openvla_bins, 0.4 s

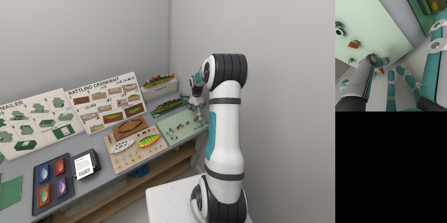R 198 -19 1002, 13 59 80, 91 -40 14, 24, tips 0 -20 147, 113 -37 129, 12 16 146, -12 16 147, -111 -36 130. Base. Camera 814, 0 -65 -76

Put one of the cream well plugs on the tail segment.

134 138 130 127 121 113 39 128 128 128 128 128 128 128 128 128 128 128 128 128 128 128 128 128 128
